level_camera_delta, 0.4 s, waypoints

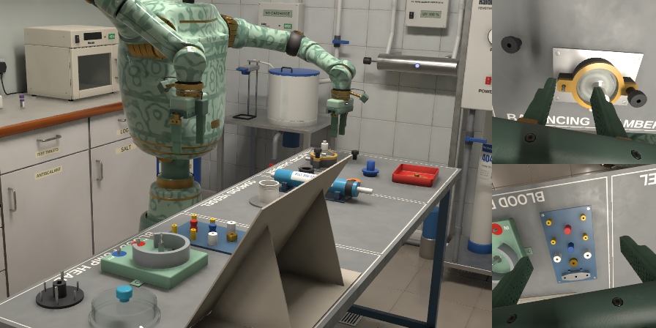R -131 377 1586, 0 100 0, 40 0 92, 110. L 336 485 2269, -1 100 0, -61 0 -79, 44. Base. Camera 601, 1 26 97, 100 -3 0

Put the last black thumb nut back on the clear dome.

R500500499 L549502551501402499500 B500500500
